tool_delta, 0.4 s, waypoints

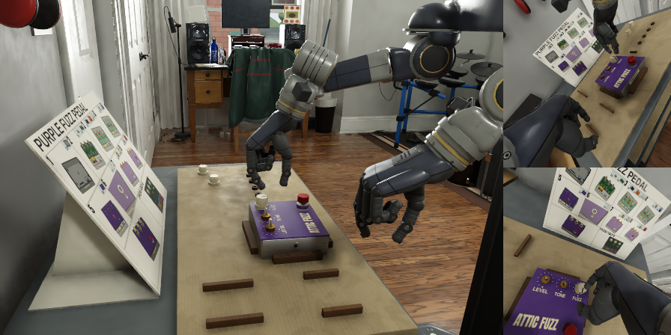R 44 287 714, 19 98 -10, -97 20 12, 15, tips 15 26 124, 15 69 126, 6 43 74, -10 41 66, -21 39 60. L 190 274 494, -3 100 1, 97 3 -25, 16, tips 15 -25 124, 15 -69 126, 6 -43 74, -10 -40 66, -21 -39 59. Base. Camera 405, 0 34 94, 100 -1 0

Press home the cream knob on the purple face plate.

R500502509500500500499t500500500i500500500m500500500r500500500l500500500 L501500500500500500501t500500500i499499500m500500499r500500500l500500500 B499500500
